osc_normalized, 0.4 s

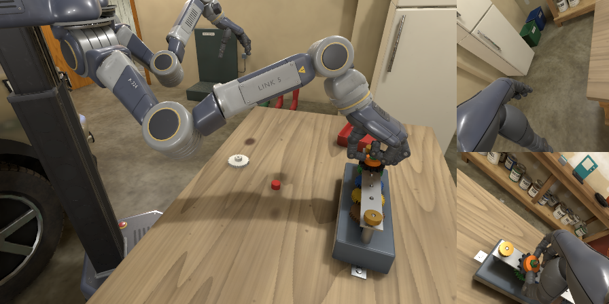R 578 -575 102, 0 0 -100, 74 -67 0, 13, tips 17 27 106, 18 66 107, 6 43 67, -10 40 59, -21 40 54. L 542 133 186, 0 0 -100, -100 0 0, 96, tips 15 12 123, 21 -106 124, 4 -106 125, -13 -107 122, -28 -104 102. Base. Camera 174 -912 429, 25 81 -53, 95 -32 -5

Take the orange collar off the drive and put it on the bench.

[-0.010, 0.009, 0.180, 0.000, 0.000, 0.000, 1.00, 0.000, 0.000, 0.000, 0.000, 0.000, 0.000, 0.000, 0.006, -0.020, -0.006, 0.010, -0.017, -0.003, 0.014, -0.022, 0.000, 0.000, 0.000, 0.000, 0.000, 0.000, -1.00, 0.000, 0.000, 0.000, 0.000, 0.000, 0.000, 0.000, 0.000, 0.000, 0.000, 0.000, 0.000, 0.000, 0.000, 0.000, 0.000, 0.000, 0.000]
